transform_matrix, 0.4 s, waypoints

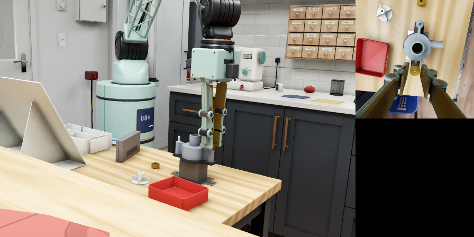R 803 -493 950, 0 -1 -100, 3 100 -1, 30. Camera 1314 -1351 1196, -58 79 -19, 80 60 4
matrix: -0.999 0.034 0.002 0.803 0.034 0.999 -0.011 -0.493 -0.002 -0.011 -1.000 0.950; gripper: 0.030

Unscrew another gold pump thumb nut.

matrix: -0.756 0.655 0.005 0.803 0.655 0.756 -0.008 -0.493 -0.009 -0.002 -1.000 0.950
